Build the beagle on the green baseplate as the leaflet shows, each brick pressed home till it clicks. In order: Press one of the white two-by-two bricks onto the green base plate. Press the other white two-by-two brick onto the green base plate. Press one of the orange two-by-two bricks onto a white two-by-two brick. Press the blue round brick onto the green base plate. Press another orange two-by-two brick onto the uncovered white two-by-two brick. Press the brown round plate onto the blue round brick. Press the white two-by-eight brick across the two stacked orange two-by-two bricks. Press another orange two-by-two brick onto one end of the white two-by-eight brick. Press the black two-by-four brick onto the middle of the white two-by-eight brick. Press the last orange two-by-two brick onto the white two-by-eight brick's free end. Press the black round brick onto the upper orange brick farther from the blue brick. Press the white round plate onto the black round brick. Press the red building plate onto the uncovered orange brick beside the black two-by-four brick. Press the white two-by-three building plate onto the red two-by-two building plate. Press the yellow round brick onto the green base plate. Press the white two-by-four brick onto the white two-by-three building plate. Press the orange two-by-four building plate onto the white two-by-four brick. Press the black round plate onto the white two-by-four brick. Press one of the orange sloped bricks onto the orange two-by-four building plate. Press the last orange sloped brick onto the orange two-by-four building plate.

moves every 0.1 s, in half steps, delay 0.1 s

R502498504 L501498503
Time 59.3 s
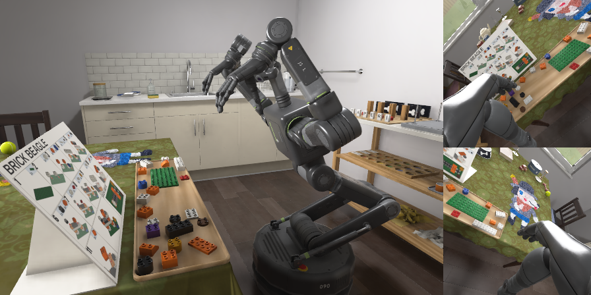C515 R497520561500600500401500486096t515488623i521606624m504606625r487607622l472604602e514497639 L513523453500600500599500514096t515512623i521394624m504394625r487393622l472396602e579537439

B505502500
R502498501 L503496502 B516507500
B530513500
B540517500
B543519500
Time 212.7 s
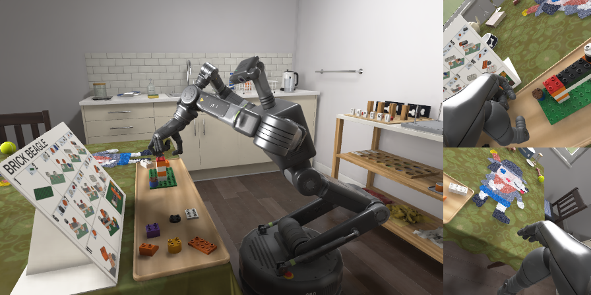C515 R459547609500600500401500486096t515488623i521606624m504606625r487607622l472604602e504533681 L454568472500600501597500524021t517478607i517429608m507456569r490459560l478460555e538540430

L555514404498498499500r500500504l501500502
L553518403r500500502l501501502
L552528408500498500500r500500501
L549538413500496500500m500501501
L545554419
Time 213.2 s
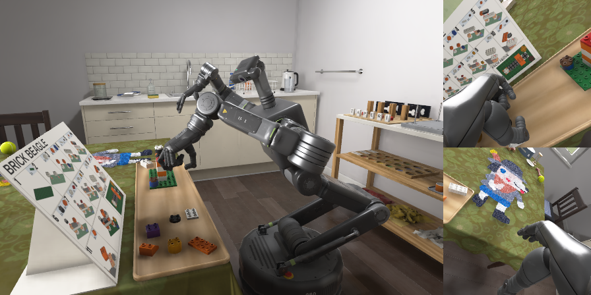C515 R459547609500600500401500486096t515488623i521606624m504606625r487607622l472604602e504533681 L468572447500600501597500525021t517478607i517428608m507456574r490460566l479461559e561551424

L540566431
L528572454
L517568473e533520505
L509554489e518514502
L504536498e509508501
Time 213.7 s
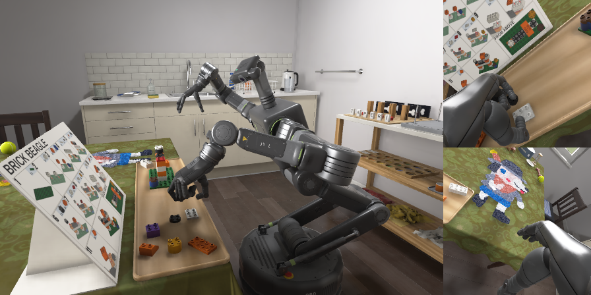C515 R459547609500600500401500486096t515488623i521606624m504606625r487607622l472604602e504533681 L477589431500600501596500527020t517478607i517428608m507457574r490460566l479461559e576558425

L502516501499498502500e502502501
hold
hold
hold
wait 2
L500496504
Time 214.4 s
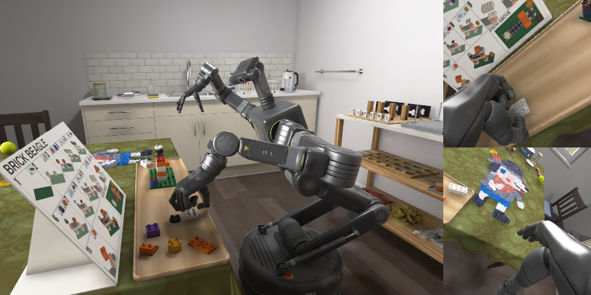C515 R459547609500600500401500486096t515488623i521606624m504606625r487607622l472604602e504533681 L477595430500600500596500527020t517478607i517428608m507457574r490460566l479461559e578559425

hold
hold
hold
L503502499
L503506499500502500500
L501506498
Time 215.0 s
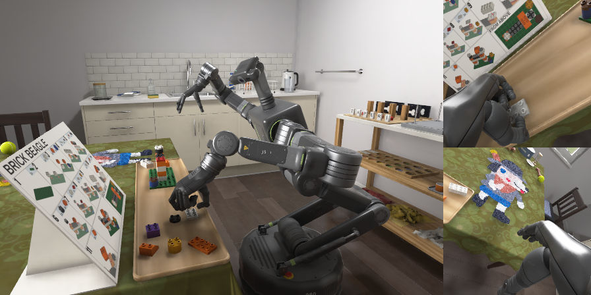C515 R459547609500600500401500486096t515488623i521606624m504606625r487607622l472604602e504533681 L477595431500600500596500527020t517478607i517428608m507457574r490460566l479461559e578559425

L500504500
hold
hold
hold
Lt501495500i501505500
hold
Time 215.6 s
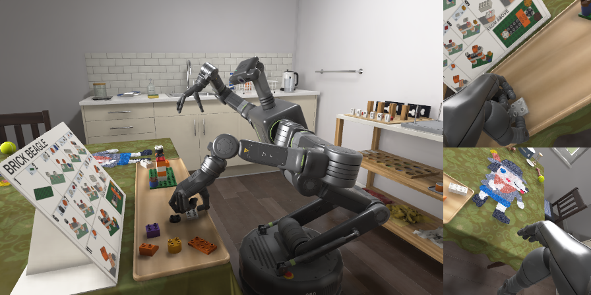C515 R459547609500600500401500486096t515488623i521606624m504606625r487607622l472604602e504533681 L477596430500600500596500527020t517478607i517429608m507457574r490460566l479461559e578559425

Li500505500
Li500505500
Lt500499500i501505500
Lt500498500i501505500
Li500501500
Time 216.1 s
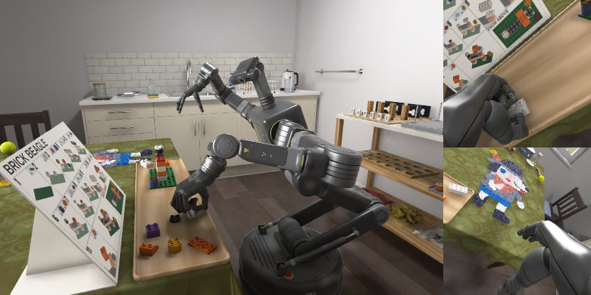C515 R459547609500600500401500486096t515488623i521606624m504606625r487607622l472604602e504533681 L477596430500600500596500527011t518473607i518437608m507457574r490460566l479461559e578559425

Lt500497498i500504498m500500499
Lt500493496i501508496m500500497r500500497l500500498
Lt500500499i500502500m499500500r500500501l500500501
Lt500497499i500503499m499500500r500499500l501500500
Lt500493497i501507496m500500498r500499498l500499498
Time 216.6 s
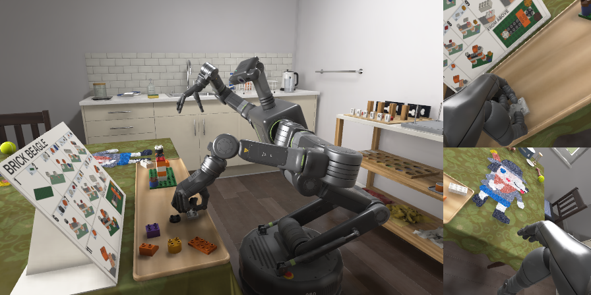C515 R459547609500600500401500486096t515488623i521606624m504606625r487607622l472604602e504533681 L477596430500600500596500527008t518471606i518439608m506457573r490460565l478461559e578559425

Lt501490496i502510495r500500497l501500497
Lm500500497r500500497l501500497
L502486501t501489495i502511494m500500497r500500497l501499498
L502464501m500500497l500500498
L497438508m500500497r500500497l500500498
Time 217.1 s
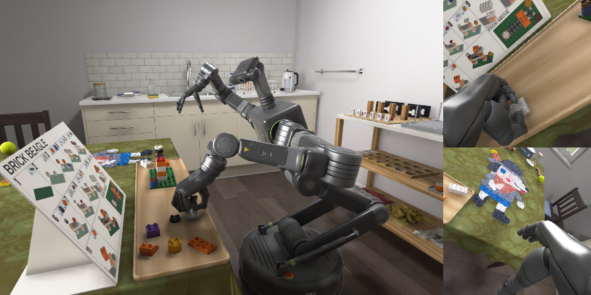C515 R459547609500600500401500486096t515488623i521606624m504606625r487607622l472604602e504533681 L477595430500600500596500527007t518470607i518438608m506457569r490459561l479460555e578559425

L493416519m500500497l500500498
L483410537m500500497r500499497l500499498
L474416552498500499500e438468496
L466430568m500499498r500499498l500499498e430460498
Re503496499 L460444577e428454504
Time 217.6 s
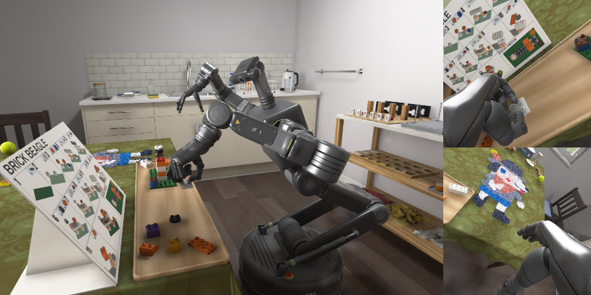C515 R459547609500600500401500486096t515488623i521606624m504606625r487607622l472604602e504533681 L472574439500600500596500527007t518470607i518438608m506457565r490459558l478459553e568555424

L456458586m500499498r500499498e425456509
L455468588e425458513
L454476589
L453480591
L452486593
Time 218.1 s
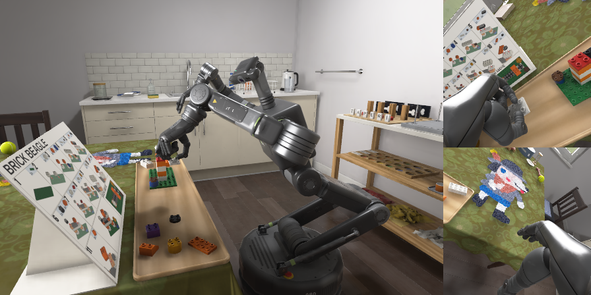C515 R459547609500600500401500486096t515488623i521606624m504606625r487607622l472604602e504533681 L460565461500600500596500527008t518470607i518438608m506456563r490458556l478459551e549544427

L453492591
L454498589e425464539
L454502589
L460510581
L468524565
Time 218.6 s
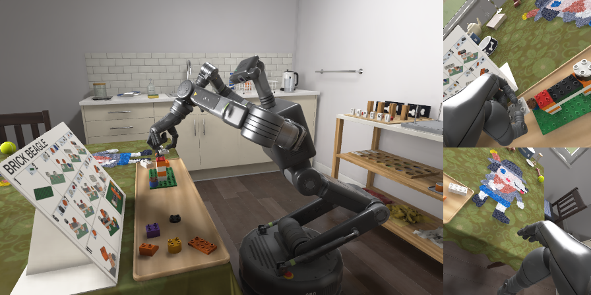C515 R459547609500600500401500486096t515488623i521606624m504606625r487607622l472604602e505532681 L447565486500600500596500526008t518470607i518438608m506456563r490458556l478459551e528534436

L478530541
L491528518
L500520504502502501500
hold
hold
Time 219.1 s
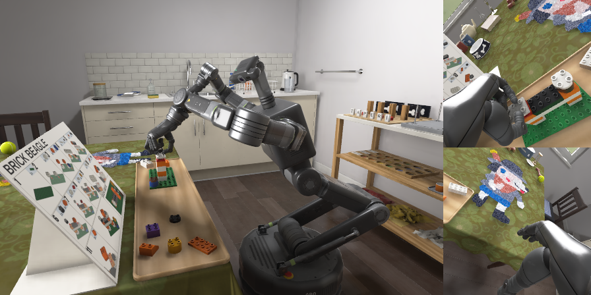C515 R459547609500600500401500486096t515488623i521606624m504606625r487607622l472604602e505532681 L443572493500600500597500526008t518470607i518438608m506456563r490458556l478459551e520535441

L503498499
hold
L501498498500502500500
L500498496501506498500
L500498496501508498500
L501500498
L503502499
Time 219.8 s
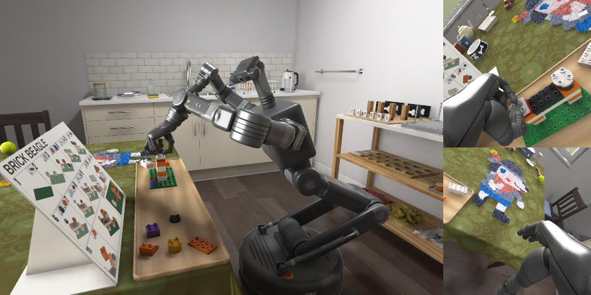C515 R459547609500600500401500486096t515488623i521606624m504606625r487607622l472604602e505532681 L443572492501600501597499522008t518470607i518438608m506456563r490458556l478459551e520536440

L506502499
L506502499
L503500502
L501500503
L498500503
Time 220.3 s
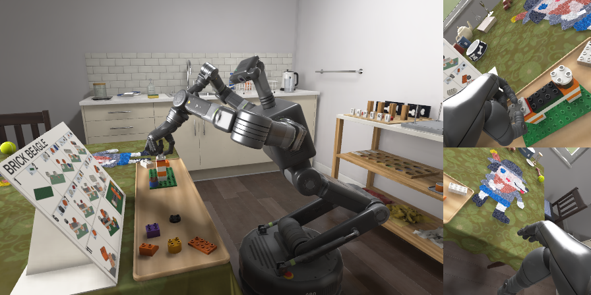C515 R459547609500600500401500486096t515488623i521606624m504606625r487607622l472604602e505532681 L443573492501600501598499522008t518470607i518438608m506456563r490458556l478459551e521536440

L497502501
L499500497
L502502497
L504506498e504496498
L504508498
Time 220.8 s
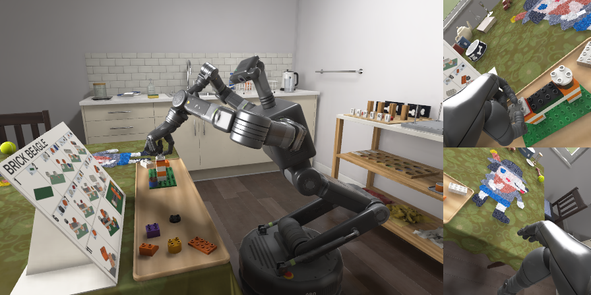C515 R459547609500600500401500486096t515488623i521606624m504606625r487607622l472604602e505532681 L443573493501600501598499522008t518470607i518438608m506456563r490458556l478459551e520537440

hold
hold
L503514499
L503520499
L504522498
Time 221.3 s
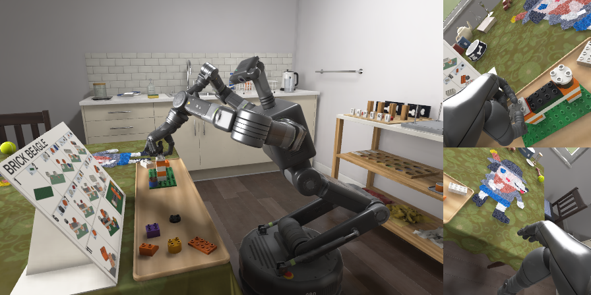C515 R459547609500600500401500486096t515488623i521606624m504606625r487607622l472604602e504533681 L443574493500600501598500522008t518470607i518438608m506456563r490458556l478459551e521536440

L504526498
hold
hold
L501514498
L503504499
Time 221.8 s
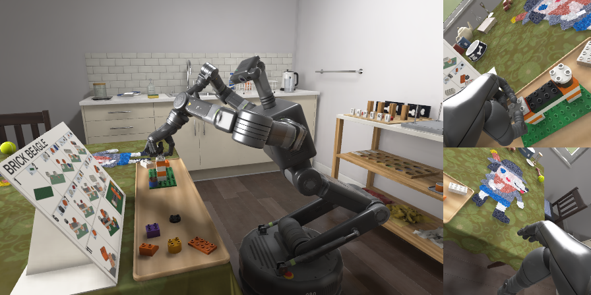C515 R460547609500600500401500486096t515488623i521606624m504606625r487607622l472604602e504533681 L443574493500600501598500522008t518469606i518437607m506456563r490458556l478459551e521537439

hold
L504504498
hold
hold
L503500499t500492497i501509497
L503498499t500497499i500503499
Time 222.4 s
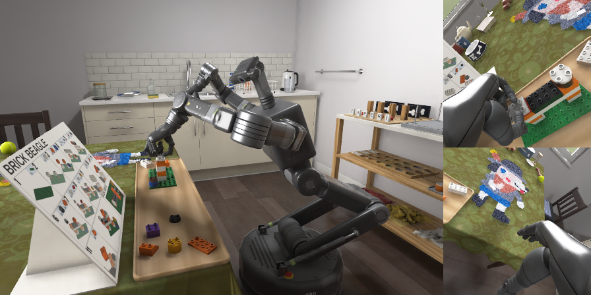C515 R459547609500600500401500486096t515488623i521606624m504606625r487607622l472604602e504533681 L443574493501600501598499522008t518469606i518438607m506456563r490458556l478459551e521537440

Lt500501500i500499500
L503494499t500502500i500498500
L503480499t500503500i500497500
L503464499t500503500i500497500
L503456499t499507500i499492500m500501505r500500503l500500503
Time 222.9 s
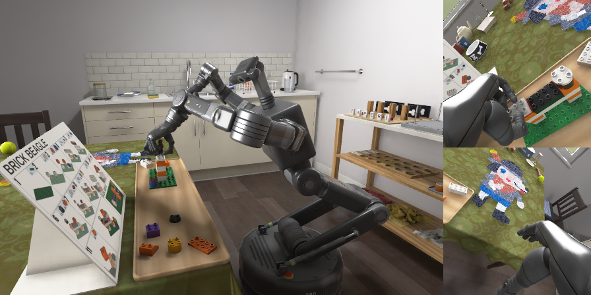C515 R459547609500600500401500486096t515488623i521606624m504606625r487607622l472604602e504533681 L443571493501600501598499522011t518472607i518436607m506456563r490458556l478459551e521536440

L503458499t499506501m500500506r500501504l500501503
L502472501t499504500m500500506r500502508l501502506
Lm500500506
Lm500500505l500500503
Lm500500504r500500502l500500502
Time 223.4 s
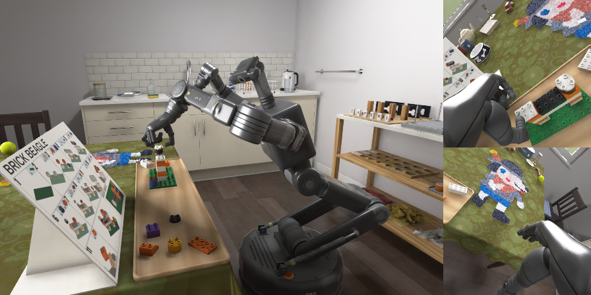C515 R459547609500600500401500486096t515488623i521606624m504606625r487607622l472604602e505533681 L443565492501600501598499522021t517478607i517428607m506456571r490460564l479461557e520533441

Lr500500502l500500502
hold
hold
L501500498
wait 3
Lt500501501i500499502m500500501
Lt501505508i500492511m499499512
Lt502517516i501479517m498491532
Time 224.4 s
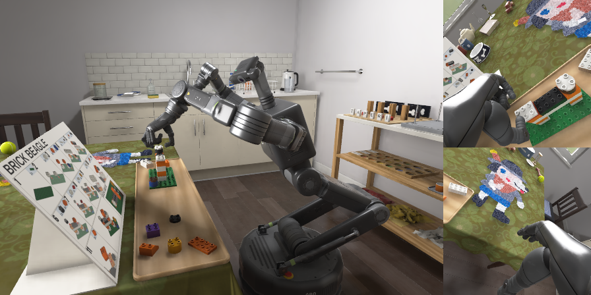C515 R459547609500600500401500486096t515488623i521606624m504606625r487607622l472604602e505533681 L443565492501600501598499522022t517479607i517427609m506456575r490460566l479461559e521533441

L503498499t499527516i503471514m499463547
Lt500527508i506476505m501441537
Lt497518500i506489499m502454518
Li504497499m502472502
Lm500488500
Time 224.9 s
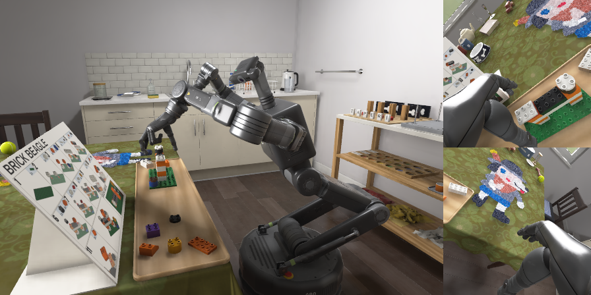C515 R459547609500600500401500486096t515488623i521606624m504606625r487607622l472604602e505533681 L443565492501600501598499522096t516510624i522397625m506402625r490460566l479461559e521533441

Lm500493500
hold
hold
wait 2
L505480489500498500500t500492502i500501500m500503500
L510462473500494500500t500486502i500506500m500508500e515486495
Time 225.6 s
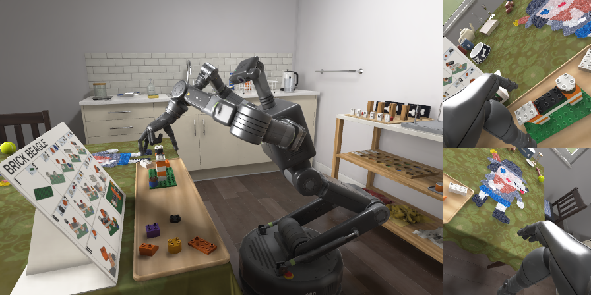C515 R459547609500600500401500486096t515488623i521606624m504606625r487607622l472604602e505533681 L443565492501600501598499522096t515512623i523398625m506394625r490460566l479461559e521533441

L519460441500488500500t500484501i501509500m500512500e532492483
L529472411500484500500t500488500m500512500e550502470
L531488396500482500500t500491499i500508499m500512500
L531490394500482500500t500489500i500510500m500512500
L532496395500482500500t500493500i500510500m500512500
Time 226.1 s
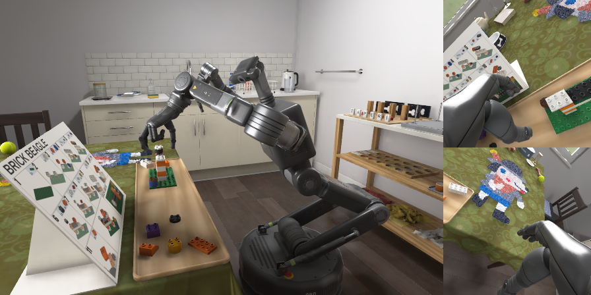C515 R459547609500600500401500486096t515488623i521606624m504606625r487607622l472604602e505533681 L449558472501600501594499534067t515492624i524411626m506411625r490460566l479461559e531533435

L532498395499482502500t500494500i500511500m500511500
L532500395499480502500t500497500i500504500m500505500
L531502396498480499500t500497500i500504500m500503500e547516483
L531504396498480499500m500502500
L531506396500482500500t500492499i500506499m500505499r500500498l500500498
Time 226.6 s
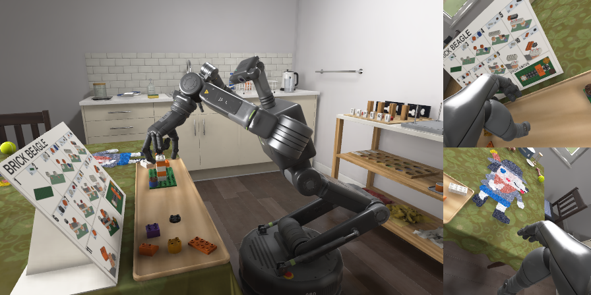C515 R459547609500600500401500486096t515488623i521606624m504606625r487607622l472604602e505533681 L457558444501600501587499550047t515484624i524422626m506422625r490460566l479461559e545540428

L532512395500482500500t500499500i500502500m500501500r499500500l501500500
L531514396497482501500i500499500m500499500l500500501
L530518398497480501500r500500501
L529522400499480502500i500499500
L530528402499482502500
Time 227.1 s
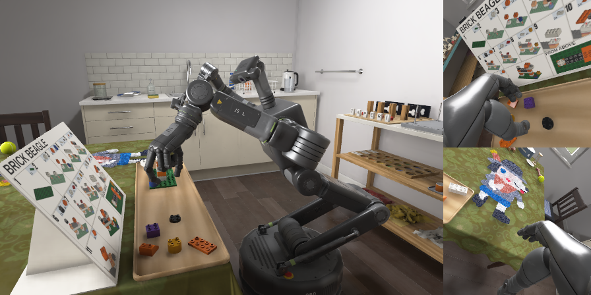C515 R459547609500600500401500486096t515488623i521606624m504606625r487607622l472604602e505533681 L465563416500600501577499564044t515482624i524423626m506423625r490460566l478461560e555546425

L530538402498482499500
L526550412498484499500
L524560423499486502500
L519566445499490502500
L512564467497494501500
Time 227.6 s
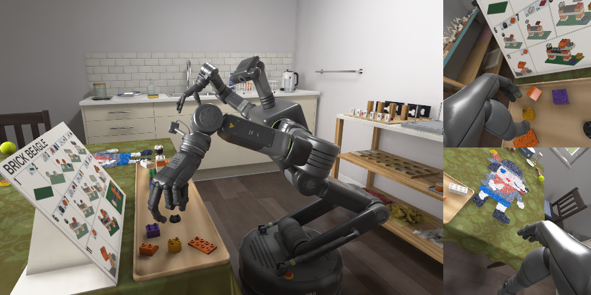C515 R459547609500600500401500486096t515488623i521606624m504606625r487607622l472604602e505533681 L472576392500600501566500575044t515483624i524423626m506423625r490460566l478461560e561552424

L506552487498496499500
L504534498500498500500
L502516501
hold
L501496503
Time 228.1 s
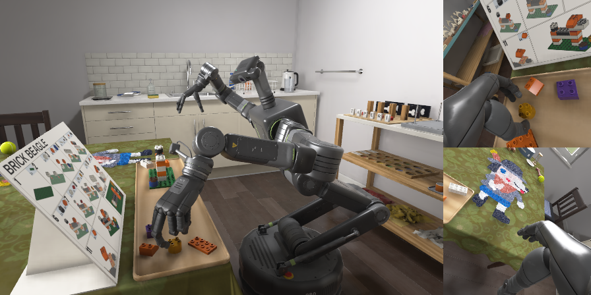C515 R459547609500600500401500486096t515488623i521606624m504606625r487607622l472604602e505533681 L473587389500600500565500576044t515483624i524423626m506423625r490460566l478461560e565555424

hold
hold
hold
L501494503
hold
L501494503
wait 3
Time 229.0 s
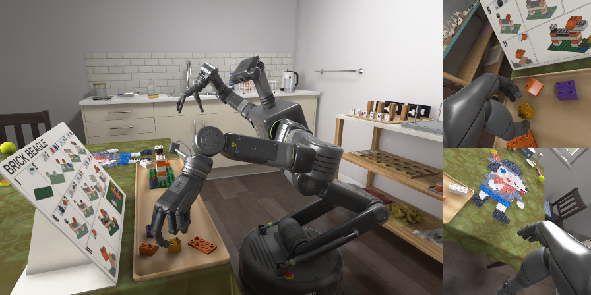C515 R459547609500600500401500486096t515488623i521606624m504606625r487607622l472604602e505532681 L472586389500600500565500576044t515483624i524423626m506423625r490460566l478461560e564554424

L501510503
L501524503
L503526502
L503516502
L502506501
L501500503
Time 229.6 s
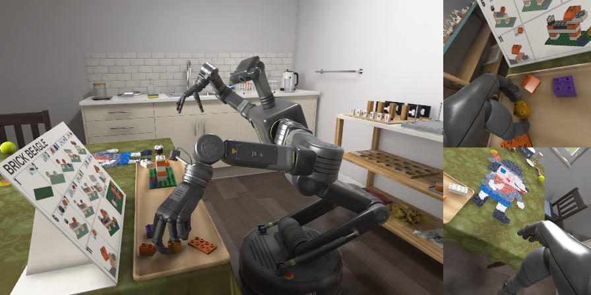C515 R459547609500600500401500486096t515488623i521606624m504606625r487607622l472604602e505533681 L472591390500600500565500576044t515483624i524423626m506423625r490460566l478461560e565555424

hold
L501496503500502500500
L502496501
hold
Lt500497500i500503500m500502500
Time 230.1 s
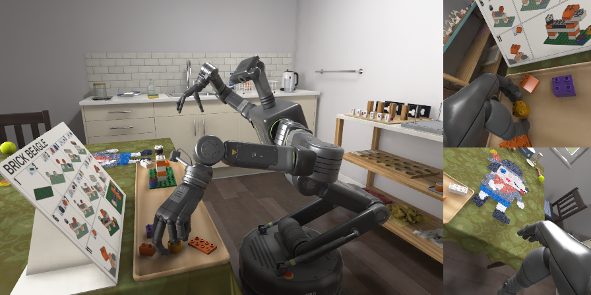C515 R459547609500600500401500486096t515488623i521606624m504606625r487607622l472604602e505532681 L472592390500600500565500576044t515483624i524423626m506423625r490460566l478461560e565555424

Lt500495500i500506500m500505500
Lt500495500
Lt500495500i500506500m500505500
Lt500496500i500506500m500505500
Lt500496500i500506500m500505500
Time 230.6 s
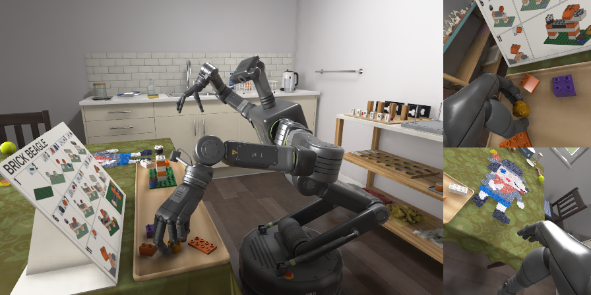C515 R459547609500600500401500486096t515488623i521606624m504606625r487607622l472604602e505532681 L472592390500600500565500576032t515477624i524431626m506429625r490460566l478461560e565555424

Lt500496500i500506500m500505500
Lt500501500i500501500m500505500
Lm500505500
Lt500491498i499506498m500502499r500500499l501500499
Lt501482496i499509498m500504498r500500497l501500497
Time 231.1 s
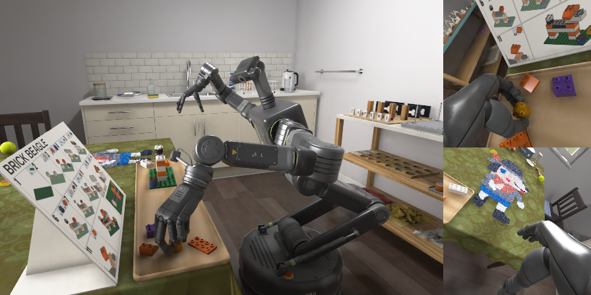C515 R459547609500600500401500486096t515488623i521606624m504606625r487607622l472604602e505532681 L472592390500600500565500576028t515478625i524434626m506435626r490460566l478461560e565555424

Lt501485497i499507498m500502498
L501494503t502485497i499508498m500505498r500500497l501500497
L500476507r500500497l501500497
L499458516m500506498r500500497
L493452548499502502500t502485496i498509498r500500497l500500498
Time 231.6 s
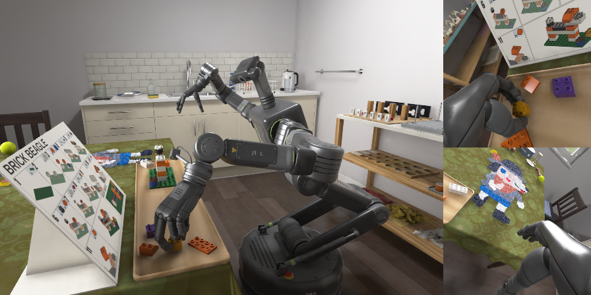C515 R459547608500600500401500486096t515488623i521606624m504606625r487607622l472604602e505533681 L472589390500600500565500576025t515474625i524435626m506434625r490460562l479461555e565555424

L485460578500504500500r500500497l500500498
L482470598500506500500
L482480602500506500500t502483495i498511496m500507497r500499498l500499498
L482486602500506500500t502481495i498512496m499508497
L480490604501506498500t503480494m499509497
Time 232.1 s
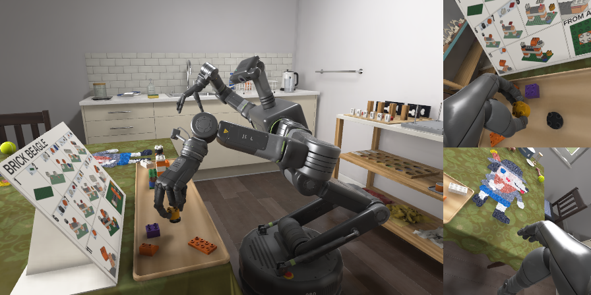C515 R459547609500600500401500486096t515488623i521606624m504606625r487607622l472604602e505532681 L468582412500600500568501573025t515474624i524435626m506434625r491460558l479460553e562554424

L480492604501508498500r499499499l500499499e463486502
L482494602500508500500m500508497e462480504
L482494602500506500500r499499499
L483496603500506500500
L480498604500506500500
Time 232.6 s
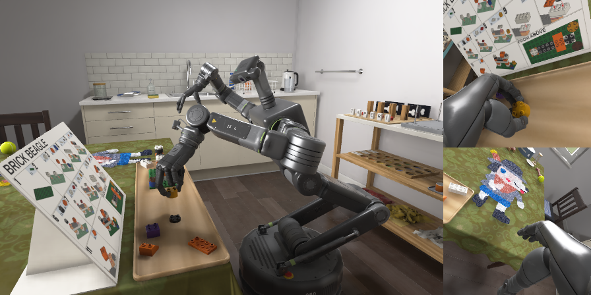C515 R459547609500600500401500486096t515488623i521606624m504606625r487607622l472604602e505532681 L462580439500600499573500569024t515474624i524435626m506435625r490459557l478459551e553550425

L482500602502506501500t502480494r500498499l500499499
L482500602503506499500e434478521
L483502601501506498500e432478525
L480504601500508500500e428480530
L482512598500508500500e428486534
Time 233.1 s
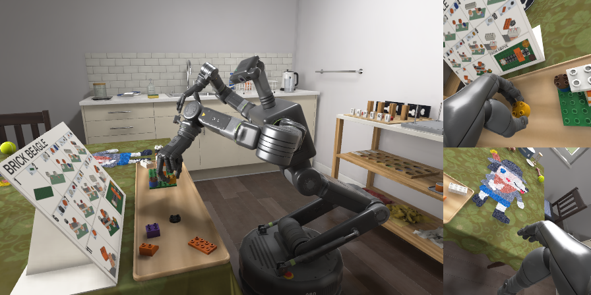C515 R459547609500600500401500486096t515488623i521606624m504606625r487607622l472604602e505532681 L457581467500600500576500564024t515474624i524435626m506435625r490457556l478458551e537545430

L485516583e439488532
L490520567500504500500
L496522540
L499524516
L501514503
